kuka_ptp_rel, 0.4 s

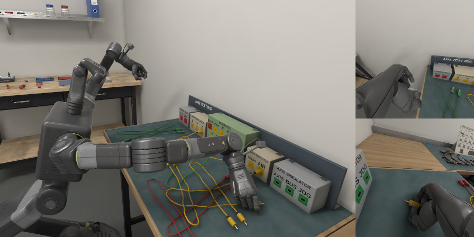R joints 127 42 -123 63 71 -90 137, 671 -494 -5, 35 -13 -93, -35 -94 0, 1, tips 18 35 105, 18 58 107, 7 43 66, -10 40 59, -21 40 53. L joints 158 68 -84 113 92 -107 96, 438 313 272, 34 -35 -88, -72 -70 0, 13, tips 17 -27 106, 17 -67 108, 6 -44 74, -10 -40 66, -21 -39 59. Torso joints 119. Base. Camera 231 -990 531, 29 89 -35, 95 -30 2

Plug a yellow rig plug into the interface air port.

R: PTP_REL {A1 4.29, A2 -0.78, A3 2.09, A4 -0.30, A5 0.38, A6 -4.55, A7 -4.02}
R: GRIP(0.0)
R: SET_thumb({thumb_x -0.1, thumb_y -6.7, thumb_z 4.2})
R: SET_index({index_x -1.0, index_y 5.9, index_z 3.7})
R: SET_middle({middle_x 0.0, middle_y 1.0, middle_z -1.5})
R: SET_little({little_x -0.3, little_y 0.8, little_z -1.7})
L: PTP_REL {A1 0.05, A2 0.09, A3 0.04, A4 0.08, A5 0.04, A6 -0.04, A7 0.00}
L: GRIP(13.4)
